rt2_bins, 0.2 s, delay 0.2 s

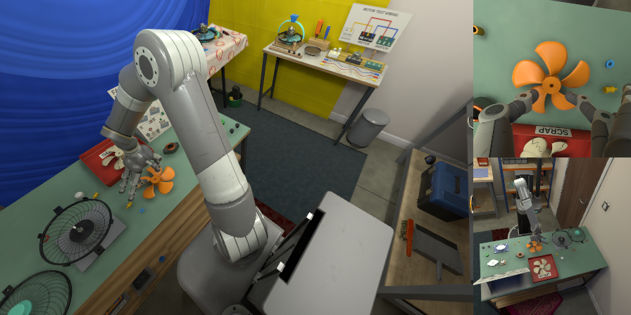R 557 16 65, 0 1 -100, -11 99 1, 49, tips 0 -37 176, 30 125 157, 0 35 178, -30 123 159. Base. Camera -14 100 778, 37 -46 -81, -78 -63 0

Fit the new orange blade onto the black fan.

0 128 128 121 128 128 128 171 128 128 128 128 128 128 128 128 128 128 128 128 128 128 128
